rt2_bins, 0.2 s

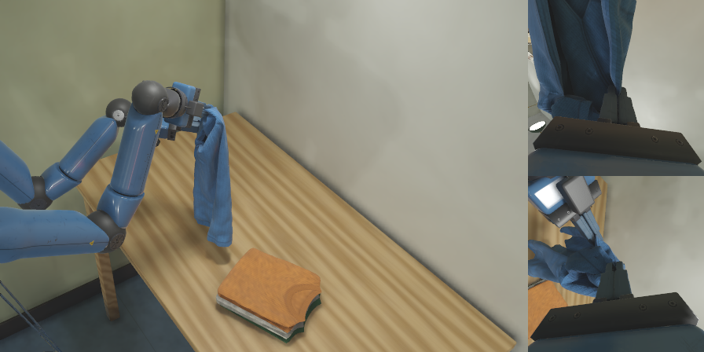R 651 62 1269, 71 44 -55, 43 36 83, 5. L 681 127 1170, 89 -43 -14, 45 84 28, 6. Base. Camera 222 -1012 2016, 38 67 -64, 89 -45 6

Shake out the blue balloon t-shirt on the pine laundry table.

0 130 120 125 123 124 133 245 128 130 136 153 125 131 242 128 128 128
